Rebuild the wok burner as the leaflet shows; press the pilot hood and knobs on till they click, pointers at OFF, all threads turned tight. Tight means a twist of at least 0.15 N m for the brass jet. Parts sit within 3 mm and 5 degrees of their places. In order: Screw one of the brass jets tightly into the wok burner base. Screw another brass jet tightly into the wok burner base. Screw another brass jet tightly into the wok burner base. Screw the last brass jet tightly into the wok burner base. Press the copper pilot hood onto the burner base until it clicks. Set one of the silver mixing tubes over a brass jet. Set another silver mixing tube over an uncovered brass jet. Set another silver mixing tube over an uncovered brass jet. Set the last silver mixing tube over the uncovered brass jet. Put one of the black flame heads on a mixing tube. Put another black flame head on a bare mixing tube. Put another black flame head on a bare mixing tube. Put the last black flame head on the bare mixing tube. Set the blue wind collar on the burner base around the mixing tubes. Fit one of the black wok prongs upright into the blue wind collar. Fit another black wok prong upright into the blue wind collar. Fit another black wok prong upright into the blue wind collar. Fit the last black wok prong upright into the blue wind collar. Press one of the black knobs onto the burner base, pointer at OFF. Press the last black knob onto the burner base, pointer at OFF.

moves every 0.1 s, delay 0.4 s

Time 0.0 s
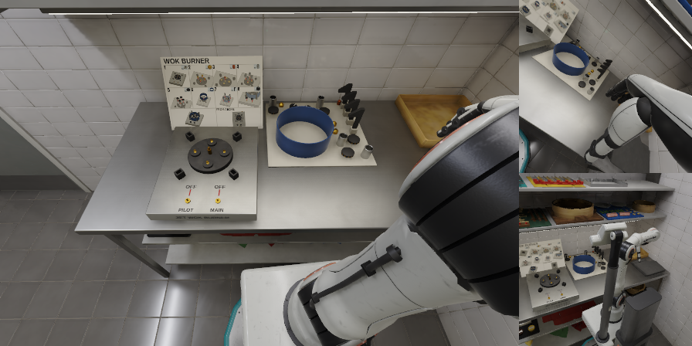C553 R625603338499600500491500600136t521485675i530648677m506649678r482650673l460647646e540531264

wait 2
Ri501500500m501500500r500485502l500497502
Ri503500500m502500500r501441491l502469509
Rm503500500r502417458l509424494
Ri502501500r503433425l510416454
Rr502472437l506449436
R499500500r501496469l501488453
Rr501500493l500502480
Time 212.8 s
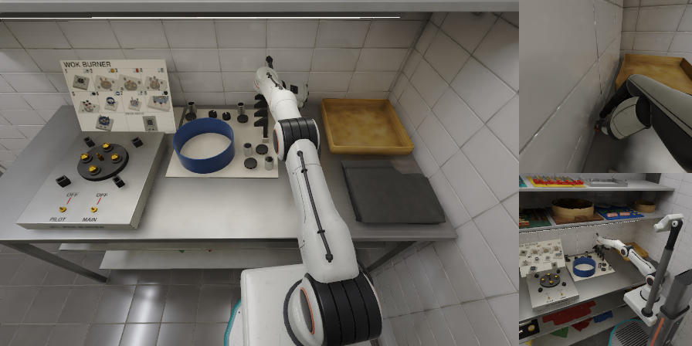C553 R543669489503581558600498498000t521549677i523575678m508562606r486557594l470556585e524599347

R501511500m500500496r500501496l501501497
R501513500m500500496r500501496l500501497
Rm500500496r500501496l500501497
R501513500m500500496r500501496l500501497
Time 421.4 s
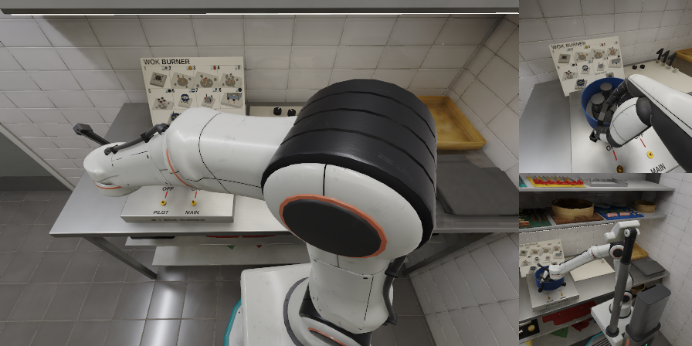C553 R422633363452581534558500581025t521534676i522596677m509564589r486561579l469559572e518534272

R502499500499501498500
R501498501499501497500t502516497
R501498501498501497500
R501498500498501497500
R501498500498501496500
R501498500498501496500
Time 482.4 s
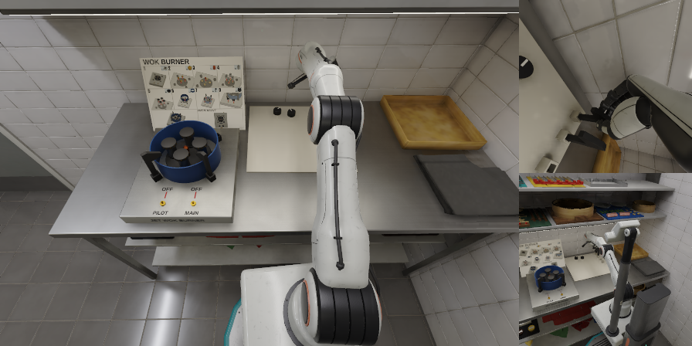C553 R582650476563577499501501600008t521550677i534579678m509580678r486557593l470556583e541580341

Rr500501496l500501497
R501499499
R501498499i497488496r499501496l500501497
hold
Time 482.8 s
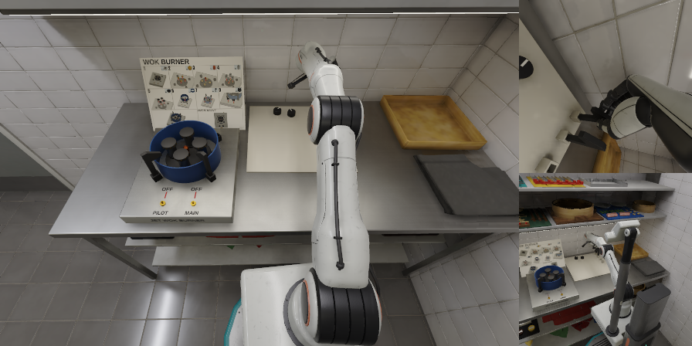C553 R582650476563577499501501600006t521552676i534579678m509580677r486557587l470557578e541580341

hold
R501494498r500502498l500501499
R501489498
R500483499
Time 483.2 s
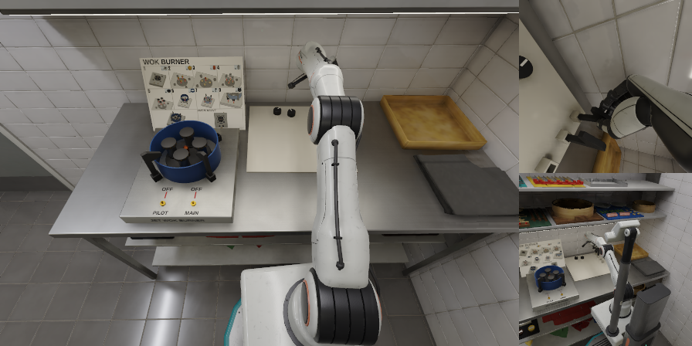C553 R582650476563577499501501600006t521552676i534579678m509580677r486558583l470558575e541580341

R500480499
R500482499
R500485499
hold
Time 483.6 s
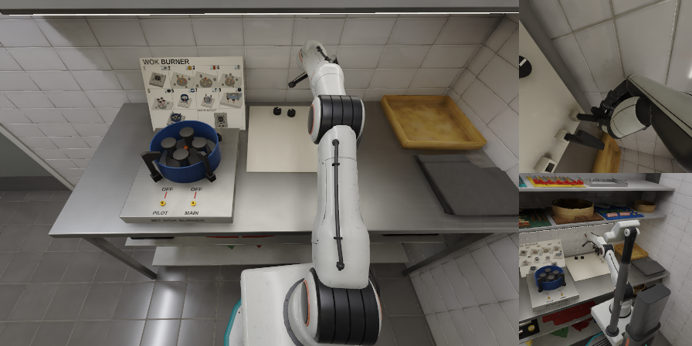C553 R583648475563577499501501600007t521552676i533580678m509580677r486560580l469560573e541579341

R499496499
hold
hold
R497494497500499499500
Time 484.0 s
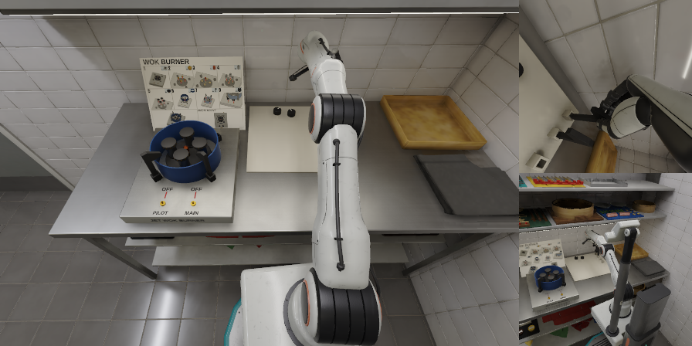C553 R583641476563577499501501600006t521552676i533580679m509580677r486560580l469560573e541578340

R491490495500497500500
R478489490501493501500
R464492484500489501500
R451492480500486502500
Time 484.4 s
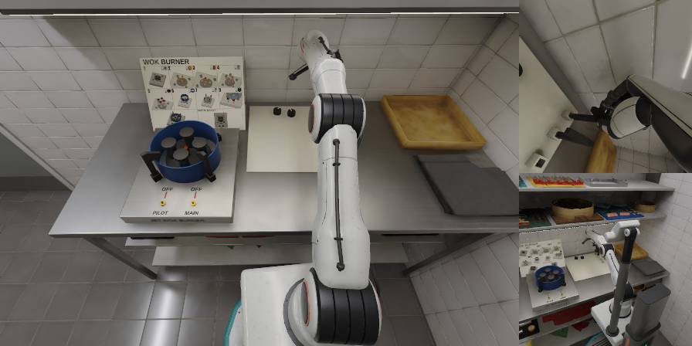C553 R582641475563577499501501600006t521552676i533580679m509580677r486560580l469560573e541578340

R446491477499484503500
R444491476499483503500
R442492475499483503500
R441492475498482503500
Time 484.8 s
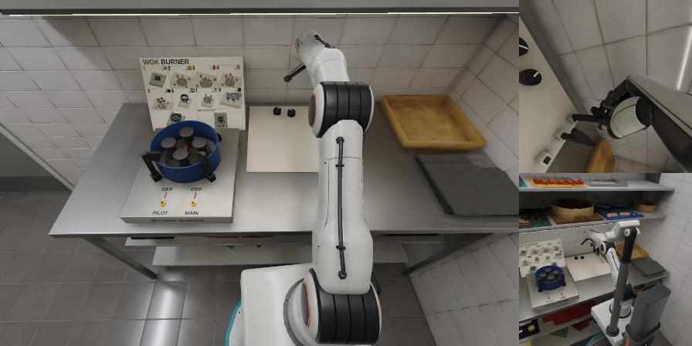C553 R571637471563578507488500599006t521552676i533580679m509580677r486560580l469560573e539568334

R440491475498482503500
R442491476498482503500
R441492476498482503500
R441492477497482504500
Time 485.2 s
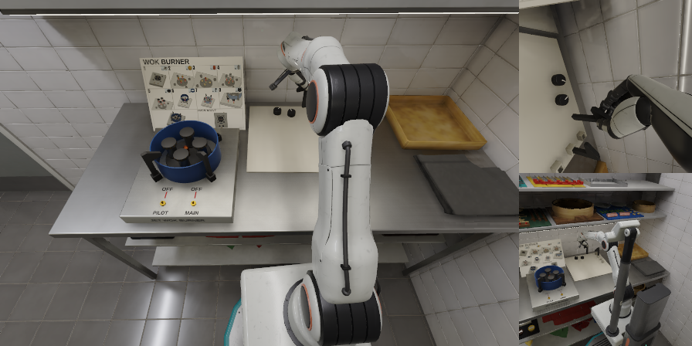C553 R545634462557579523463500593006t521552676i533580679m509580677r486560580l469560573e534553321

R442492477497482504500
R442491477497482503500
R441491477497482503500
R441492478497481503500
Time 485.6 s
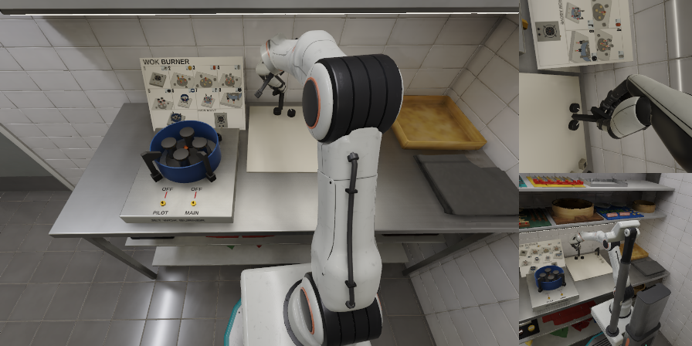C553 R519631453547581536439500579006t521552676i533580679m509580677r486560580l469560573e530545310

R441492480498480502500
R440493483499479501500
R438495485500478501500
R439497488502477500500
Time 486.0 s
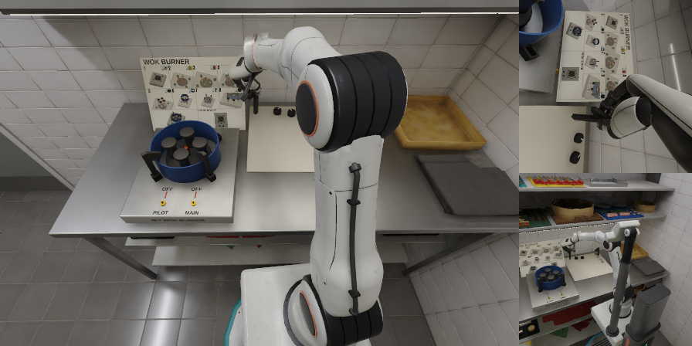C553 R493628444533583544420501559006t521552676i533580679m509580677r486560580l469560573e527542304

R439498490503476500500
R439499491504475500500
R440499490504473500500
R442498484503470501500i498487495m499491497r499501499
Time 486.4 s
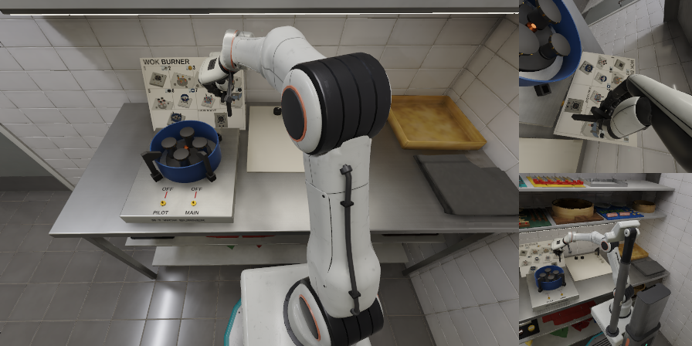C553 R466626437519583552405502532006t521552676i533580679m509580677r486560580l469560573e523543303

R447497477501468503500
R452496470499468503500
R457495467498468502500
R463496469497469502500
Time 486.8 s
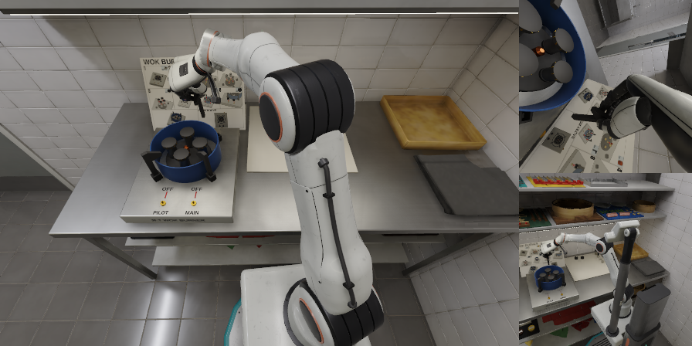C553 R439626433499580561400503494006t521552676i533580679m509580677r486560580l469560573e516547308

R471497476496473501500
R484499487497481501500
R494500495498488501500
R500499499499494501500
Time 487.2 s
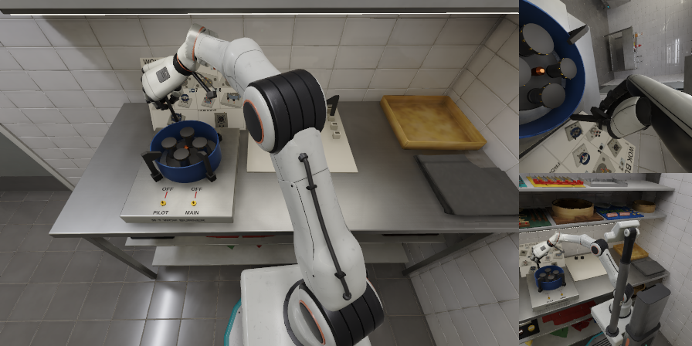C553 R416625420470579553414502449006t522552676i534579678m508580678r485561579l469560573e511554315

hold
hold
hold
hold
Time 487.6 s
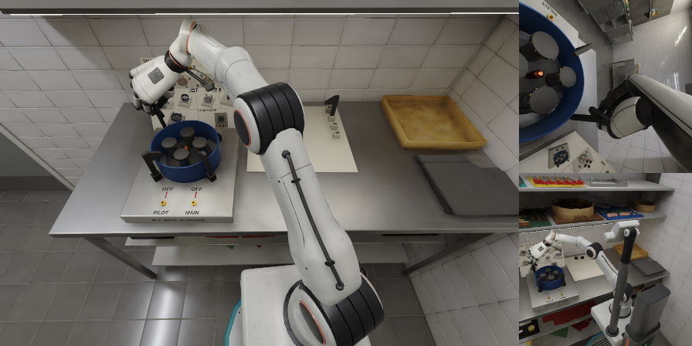C553 R409625414458580542429500429006t522552676i534579678m508580678r485561579l469560573e506563323

hold
R502497499
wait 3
R504499496500500501500
R507500493500500502500
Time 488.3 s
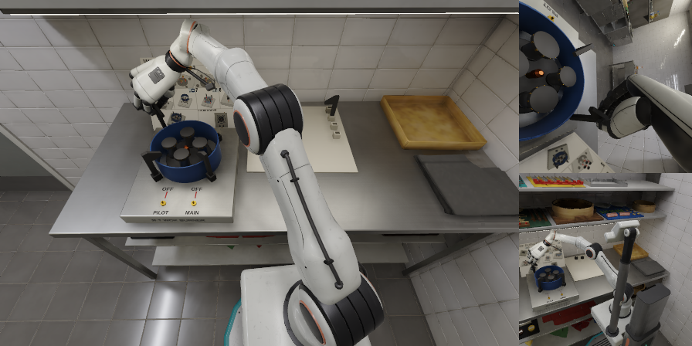C553 R409625414457581541430499429006t522552676i534579678m508580678r485561579l469560573e506565324

R509499492500500503500
R508499491500500503500
R508500492500501502500
R507500492
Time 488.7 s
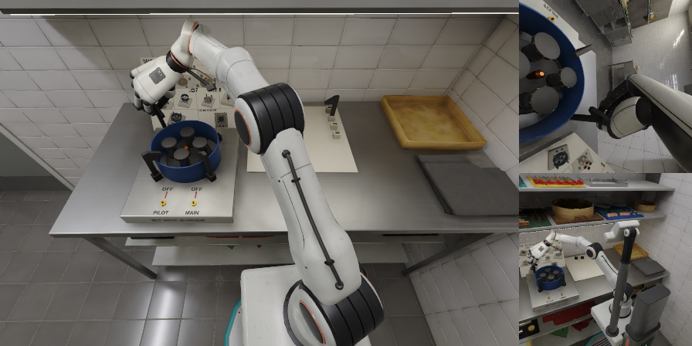C553 R410625414457580541430498429006t522552676i534579678m508580678r485561579l469560573e506564323

R505499495500500501500
hold
hold
hold
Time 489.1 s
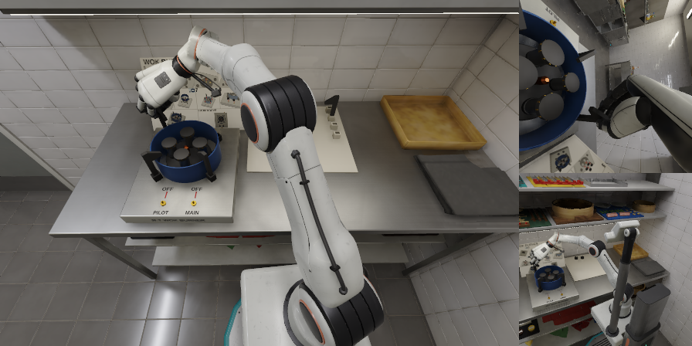C553 R413626411454578542429496430006t522552676i534579678m508580678r485561579l469560573e509559320

hold
R501498499500499501500
R501499499
R502501499t501521493i497487495m500490495
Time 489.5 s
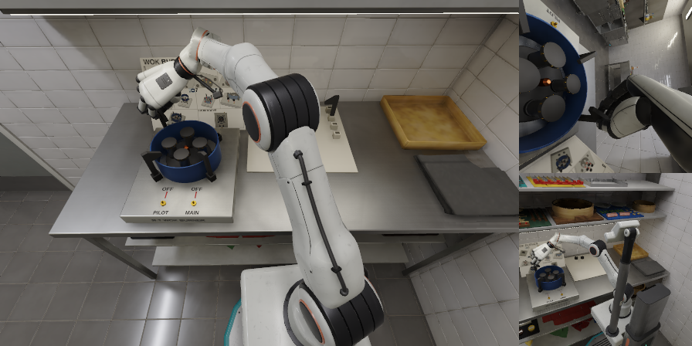C553 R414626410453578541429495429006t522552676i534579678m508580678r485561579l469560573e510557319

R502502499
R502502499
R501502499
R501502499
hold
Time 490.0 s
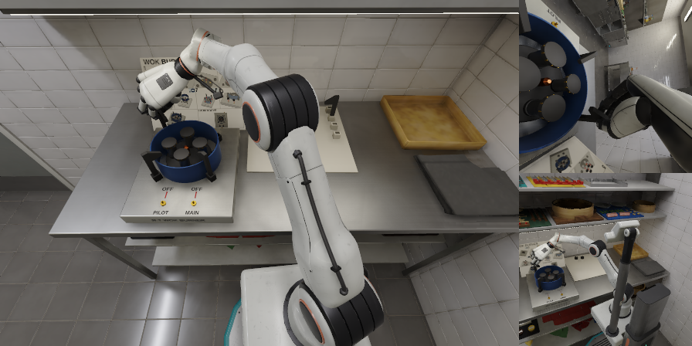C553 R413626410452578541430495429006t522552676i534579678m508580678r485561579l469560573e510558319

hold
hold
R502501498
R502505498
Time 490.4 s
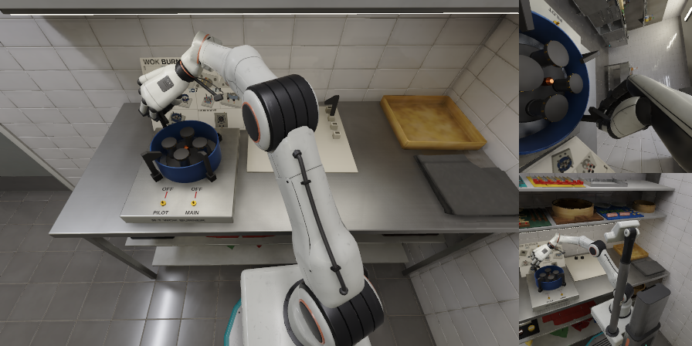C553 R413628410452578541430495429006t522552677i534579678m509580678r485561579l469560573e510558320

R501507499
R501508499
R501508499
R501507499
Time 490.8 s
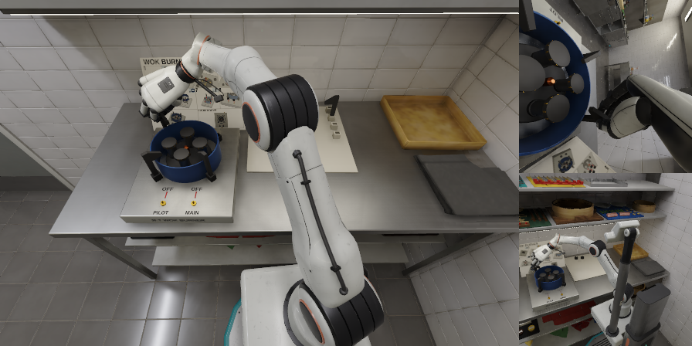C553 R414629410452578541430495429006t522552677i534579678m509580678r485561579l469560573e510558319

hold
hold
hold
R502499499
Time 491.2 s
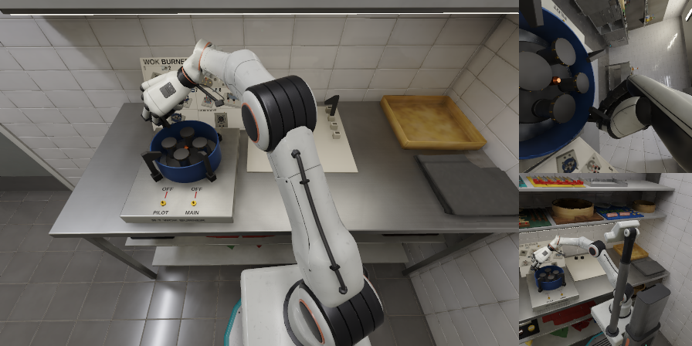C553 R413634410452578541430495429006t522552677i534579678m509580678r485561579l469560573e509559320

hold
hold
R501499499
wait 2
Rt500511497i498494498m500495498
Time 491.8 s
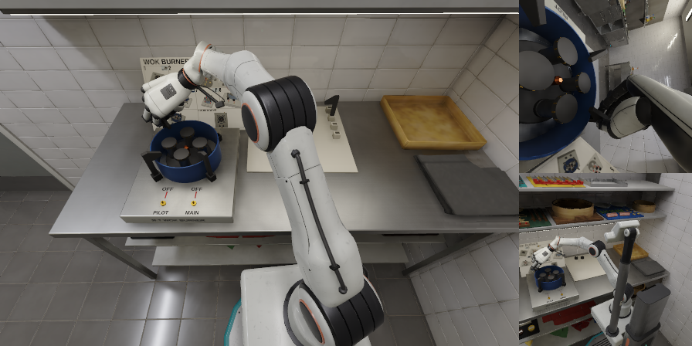C553 R413634410452578541430495429006t522552677i534579678m509580678r485561579l469560573e509559320

R501497499t501500500i500500501m500499500
Rt500499500i500501500m500501500
Rt500499500i500501500m500502500
Rt499499499i500502499m500502499
Rt500498499i500503499m500503499
Rt500494500i500507500m500506500r500498505l501497503
Rt500496500i500506500l500498504
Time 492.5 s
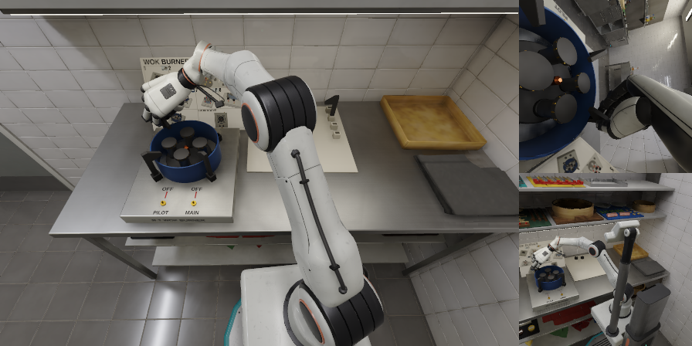C553 R413634410452578541430495429010t522549677i534580679m509581679r485561579l469560573e509559320

Rt499500500i500502500m500502500r501496506l501497507
R502494499t500497500i500505500m500504500r500499508l501499504
R502487499t500496500
R508480501500503500500r500501505l501500502
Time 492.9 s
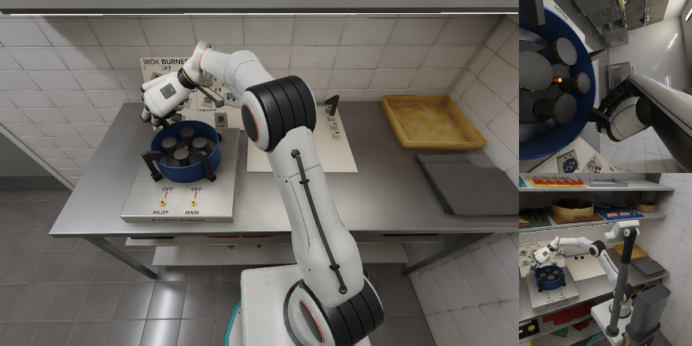C553 R413634410452578541430495429020t522545676i534586678m509587678r485559582l469558574e509559320

R517476503500507499500r500500503l500500502
R533481507500513499500l500500502
R548491511499520499500l500500502
R556499514499523499500r500500501l501500502
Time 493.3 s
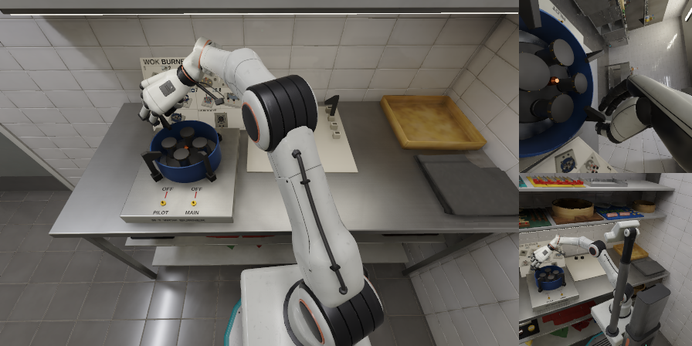C553 R414631410453578541430495429028t522542676i534591678m509591678r486557591l469557580e510559320

R558501515499524499500
R559503515499524499500l501499501
R559503515499525498500l501499501
R558502516499524498500
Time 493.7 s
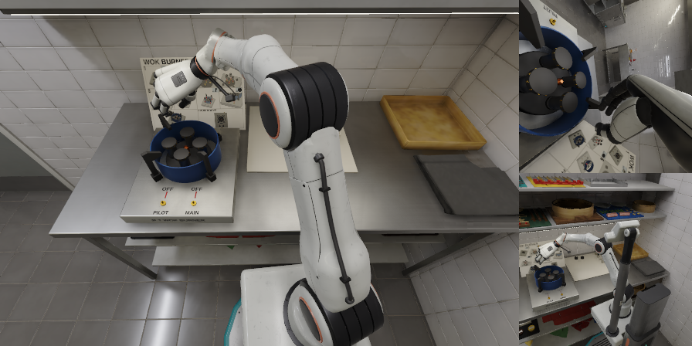C553 R430625415465579550415495448029t522541676i534592678m509591678r486557593l469556583e516550313

R557502516499524498500l500500501
R558503517499525499500
R558503517499525499500
R558502517499524499500
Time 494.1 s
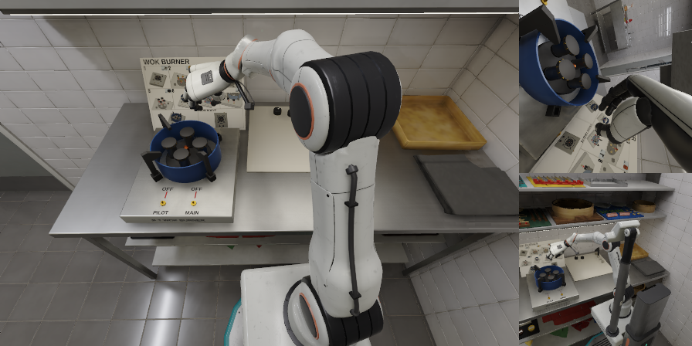C553 R456627422485581557402495481029t522541676i534592678m509591678r486557594l470555584e525542303

R558502518499524499500
R558502518499524498500
R555502518499523498500
R551502517499522499500
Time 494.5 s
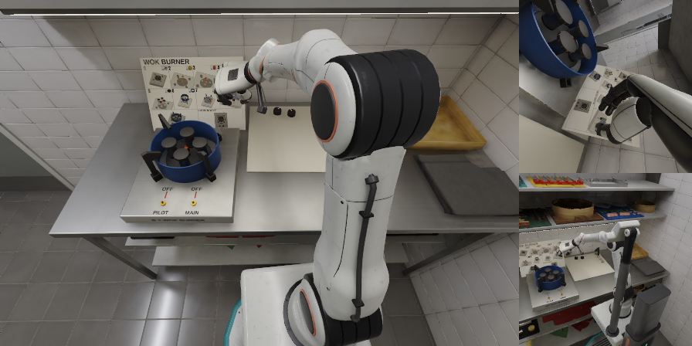C553 R482629430507582556402496518029t522541676i534592678m509591678r486557594l470555585e530539298

R546502515499520499500
R542501514500518499500
R540501513500516499500
R539502513500516499500
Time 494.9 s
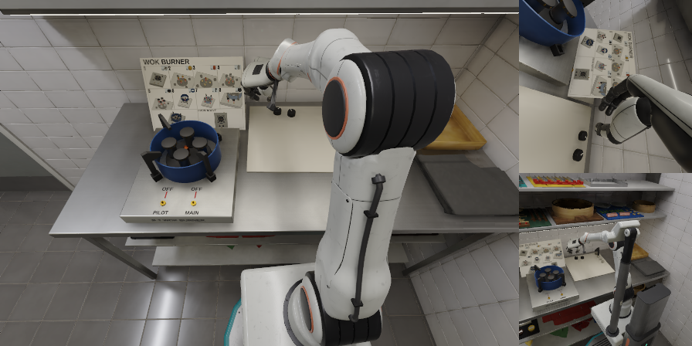C553 R508630438526584548414497551029t522541676i534592678m509591678r486557594l470555585e533539298

R539502513500516499500
R540501514500517499500
R544502515500518500500
R549502517500520500500
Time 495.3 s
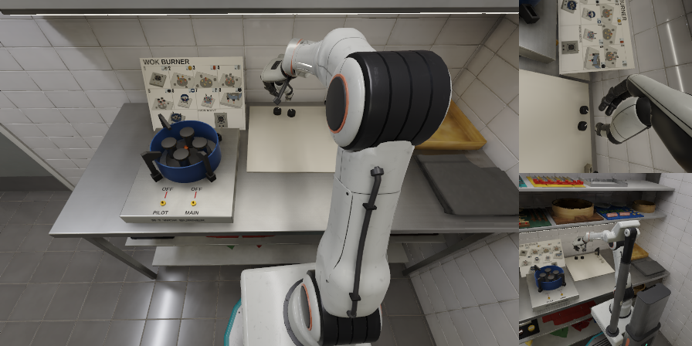C553 R527632443537585538430498572029t522541676i534592678m509591678r486557594l470555585e535540301

R555502519499522500500
R560502521499523500500
R562503521500524499500
R557504519500523499500
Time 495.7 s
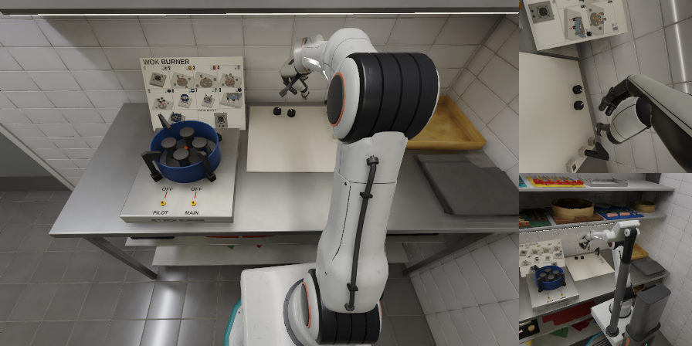C553 R545633449544586526452499587029t522541676i534592678m509591678r486557594l470555585e537543307

R550505517500520499500
R534507511501513498500
R516510505501506498500
R504507501
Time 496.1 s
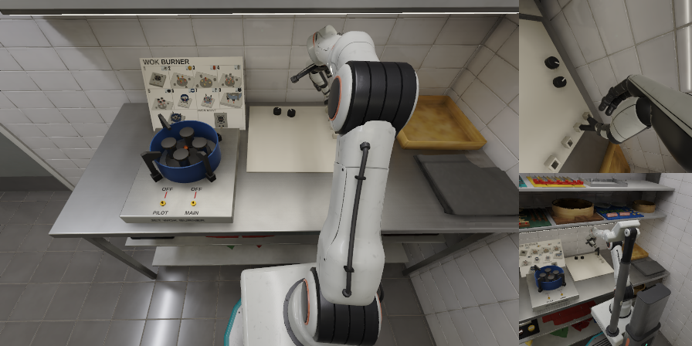C553 R571635457548587507485501599029t522541676i534592678m509591678r486557594l470555585e541551318

hold
hold
hold
hold
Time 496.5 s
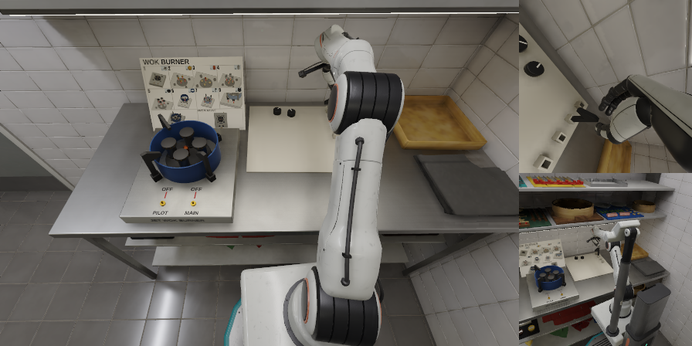C553 R583639460548588498501501600029t522541676i534592678m509591678r486557594l470555585e545560327

hold
hold
R499500499
hold
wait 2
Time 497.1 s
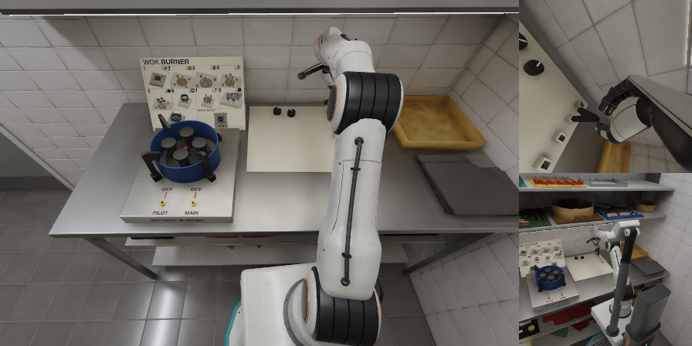C553 R583639461549587499501501600029t522541676i534592678m509591678r486557594l470555585e545560327

R500504499t500503501i500495500m500495500
R500510499t500504501i500494500m500494500
R500516499t500505500i500494500m500494500
R500516499t500507500i500494500m500494500
R500515499t500506500i500494500m500494500
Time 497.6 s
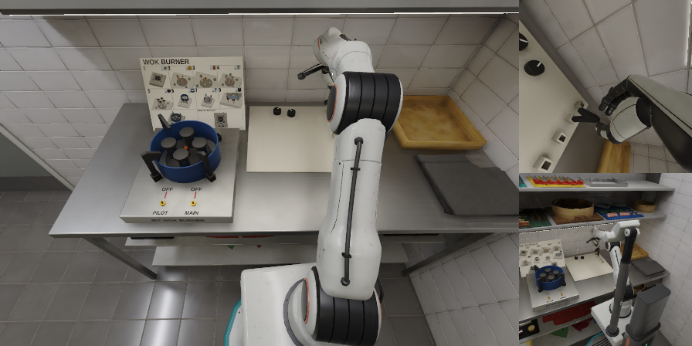C553 R582640461549587499501500600029t522541676i534592678m509591678r486557594l470555585e545560327

R500512499t500506500i500493500m500494500
R500507499t500506499i500493499m500494499
Rt500503499i499498499m500498499
Rt501513496i498495498m499495497r500500498l501500498
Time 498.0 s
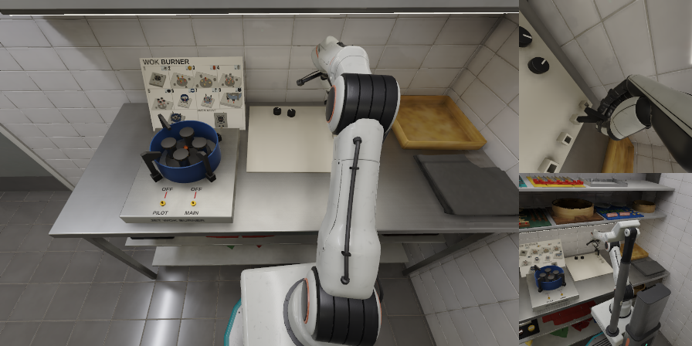C553 R582646461549587499501501600014t522548677i534583679m509583678r486557594l470555585e545561328

Rt502524492i497491496m499491495r500500496l501500496
Rt503529489i497486495m499487494r500500496
Rr500500496l501501496
Rm499486494r500500496l501501496
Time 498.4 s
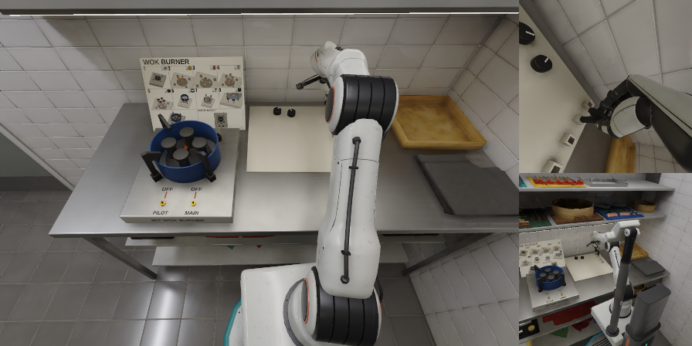C553 R582649461550587499501501600009t521550677i534580678m509580678r486557594l470555585e545562329

Rr500500496
Rm499486493r500501496l500501497
R500495499r500501496l500501497
R500490499
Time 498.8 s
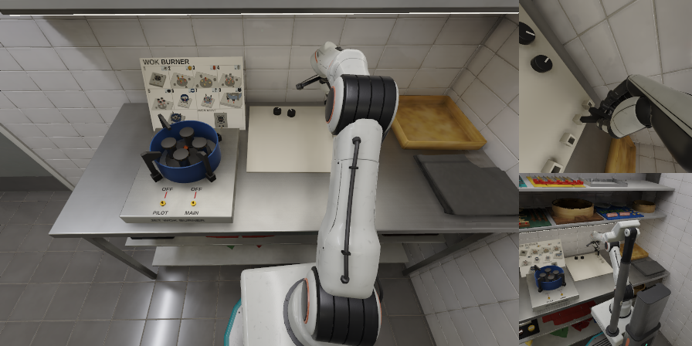C553 R582649461549587499501500600006t521552677i533579678m509579678r486557589l470556580e545562329

R500483499r499501496l500501497
R500478499
R499481499
R499487499r500502499l500501499
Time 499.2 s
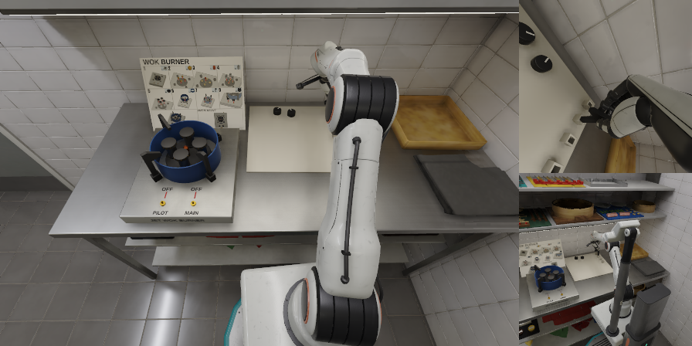C553 R582649461549587499501501600006t521552677i534579678m509579678r486558584l470558575e545562329

R500492499
R500495499
Rr499502499
hold
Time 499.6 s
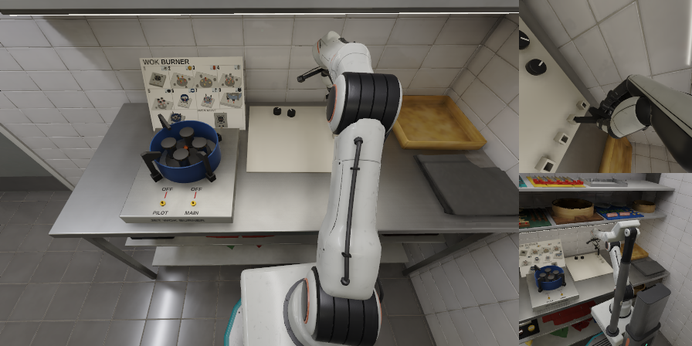C553 R582642461549587499501500600006t521552677i534579678m509579678r486558580l469559573e545560327

hold
R498494498
R493490496
R478489490
R462492484500499501500
R450493479
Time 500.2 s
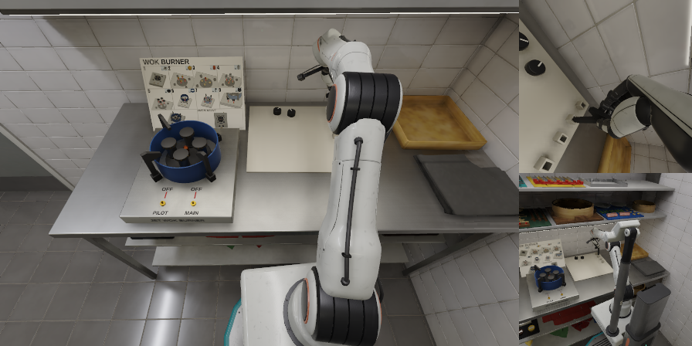C553 R582640461549587499501501600006t521552677i534579678m509579678r485561579l469560572e544560327

R445493476501499501500
R442494474500498501500
R442494474500498502500
R443493475499496502500
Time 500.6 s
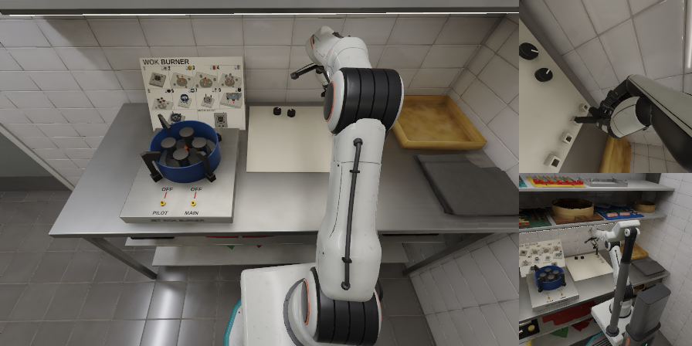C553 R573637457549587500500500600006t521552677i534579678m509579678r485561579l469560572e541556323

R444493475499494502500
R443493475499492501500
R442493474498489501500
R443493474498486501500
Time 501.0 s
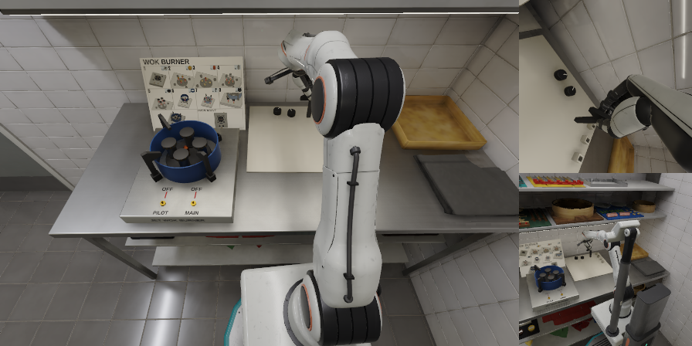C553 R549635447548588503498498600006t521552677i534579678m509579678r485561579l469560572e533547313

R444493473498484501500
R444493473498482501500
R443492474497480501500
R444492475497481501500
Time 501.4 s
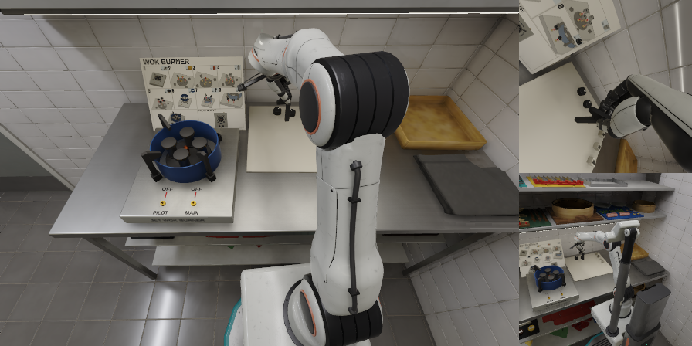C553 R525632437546588508485499599006t521552677i534579678m509579678r485561579l469560572e528542304

R444491475498482501500
R444489475499483502500
R445488477500485502500
R450488481500487502500
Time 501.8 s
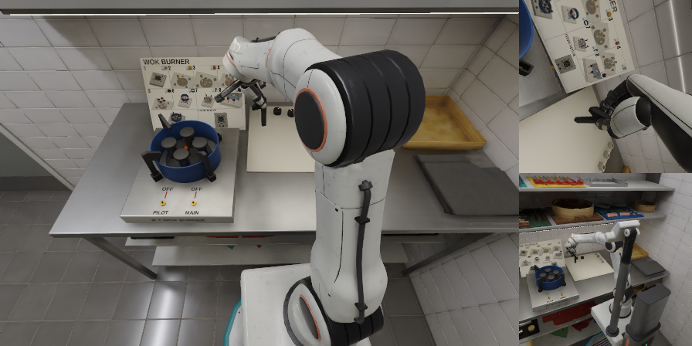C553 R500630427543588518459501591006t521552677i534579678m509579678r485561579l469560572e525538295

R456490484500489502500
R469494490500492502500
R480497495500494502500
R491498498
